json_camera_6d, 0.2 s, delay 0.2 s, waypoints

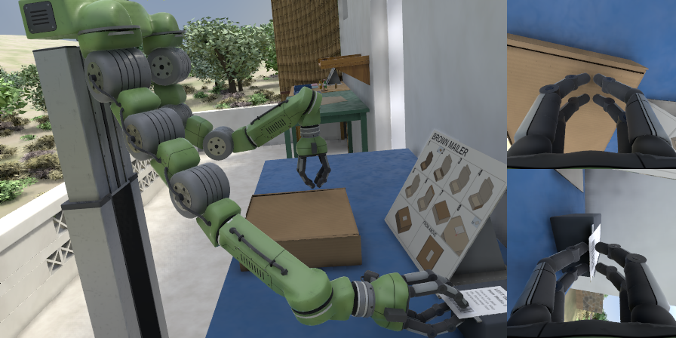R 348 237 758, 99 8 6, 9 -96 -25, 10, tips 18 -12 147, 18 13 146, -18 14 147, -18 -13 147. L 192 41 1367, 12 96 26, 99 -13 4, 4, tips 18 10 147, 18 -10 146, -18 -10 147, -18 10 146. Base. Camera 544, -12 -96 -26
{"right": {"position": [0.348, 0.237, 0.758], "rotation": [-0.042, -0.256, 0.966, 0.092, -0.963, -0.252], "gripper": 0.010, "thumb": [0.018, -0.012, 0.147], "index": [0.018, 0.013, 0.146], "middle": [-0.018, 0.014, 0.147], "ring": [-0.018, -0.013, 0.147]}, "left": {"position": [0.192, 0.041, 1.367], "rotation": [-0.072, -0.257, 0.964, 0.990, -0.134, 0.038], "gripper": 0.004, "thumb": [0.018, 0.010, 0.147], "index": [0.018, -0.010, 0.146], "middle": [-0.018, -0.010, 0.147], "ring": [-0.018, 0.010, 0.146]}, "base": [0.000, 0.000, 0.000]}

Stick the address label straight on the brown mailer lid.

{"right": {"position": [0.348, 0.238, 0.758], "rotation": [-0.042, -0.254, 0.966, 0.093, -0.964, -0.250], "gripper": 0.001, "thumb": [0.018, -0.007, 0.147], "index": [0.018, 0.008, 0.146], "middle": [-0.018, 0.009, 0.147], "ring": [-0.018, -0.008, 0.147]}, "left": {"position": [0.192, 0.041, 1.367], "rotation": [-0.085, -0.253, 0.964, 0.990, -0.134, 0.052], "gripper": 0.004, "thumb": [0.018, 0.011, 0.146], "index": [0.018, -0.010, 0.146], "middle": [-0.018, -0.010, 0.147], "ring": [-0.018, 0.010, 0.146]}, "base": [0.000, 0.000, 0.000]}
